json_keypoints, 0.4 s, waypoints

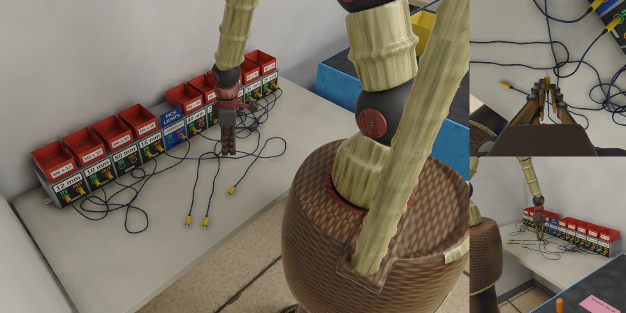R 505 -142 74, -1 1 -100, 57 -82 -1, 11. Base. Camera -44 602 883, 43 -60 -68, -82 -57 -2
{"arm": {"points": [505.8, -142.5, 194.2, 496.4, -129.2, 74.3, 513.9, -154.6, 74.1]}, "base": [0.0, 0.0, 0.000]}

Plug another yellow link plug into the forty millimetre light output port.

{"arm": {"points": [605.9, -205.2, 189.9, 606.0, -195.0, 69.9, 604.9, -215.0, 69.9]}, "base": [-0.1, 0.0, 0.000]}
